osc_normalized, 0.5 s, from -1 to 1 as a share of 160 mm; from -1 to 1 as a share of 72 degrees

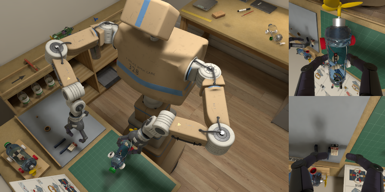R 487 -166 62, 33 0 -95, -4 100 -1, 42, tips 0 -29 130, 0 29 131. L 407 94 122, 35 -46 -81, -12 84 -53, 45, tips 0 33 146, 0 -28 146. Base. Camera 710 410 1087, -50 -34 -79, -56 83 0

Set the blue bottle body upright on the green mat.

[0.022, -0.025, -0.042, 0.003, -0.004, -0.020, 0.33, 0.000, 0.000, 0.000, 0.000, 0.000, 0.000, 0.100, 0.230, -0.203, 0.469, -0.130, -0.449, 0.52, 0.000, 0.000, 0.000, 0.000, 0.000, 0.000, 0.000, 0.000, 0.000]
